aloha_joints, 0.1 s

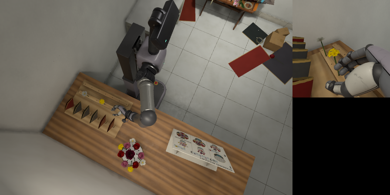R joints 134 49 -53 128 110 50 75, -62 -426 167, -66 -57 -50, -66 75 3, 22, tips 13 22 105, 17 56 105, 3 57 105, -11 57 102. Torso joints 830. Base. Camera 231 -488 1427, -9 21 -97, 90 44 1
[2.337, 0.860, -0.919, 2.241, 1.922, 0.877, 1.303, 0.27, 0.013, 0.022, 0.105, 0.017, 0.056, 0.105, 0.003, 0.057, 0.105, -0.011, 0.057, 0.102, 0.830, 0.000, 0.000, 0.000]

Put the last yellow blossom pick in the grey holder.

[2.231, 1.047, -0.915, 2.213, 1.837, 0.815, 1.347, 0.27, 0.013, 0.022, 0.105, 0.017, 0.056, 0.105, 0.003, 0.056, 0.105, -0.011, 0.057, 0.102, 0.830, 0.000, 0.000, 0.000]
